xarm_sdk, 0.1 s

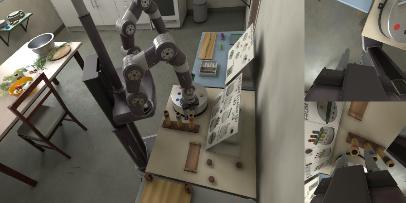R 320 -180 178, 0 0 -100, -99 -11 0, 52. L 291 305 228, 0 -1 -100, -31 -95 1, 36. Base. Camera 181 -862 1116, -6 67 -74, 97 -15 -21
right.set_servo_cartesian([319.9, -180.2, 178.3, 179.8, 0.0, -83.6])
right.set_gripper_position(474)
left.set_servo_cartesian([291.3, 305.2, 227.9, 179.7, 0.0, -18.4])
left.set_gripper_position(322)
base.move(0.0, 0.0, 0.0)

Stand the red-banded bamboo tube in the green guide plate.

right.set_servo_cartesian([320.4, -180.3, 163.9, 179.8, 0.0, -83.6])
left.set_servo_cartesian([291.2, 305.2, 227.8, 179.7, 0.0, -18.4])
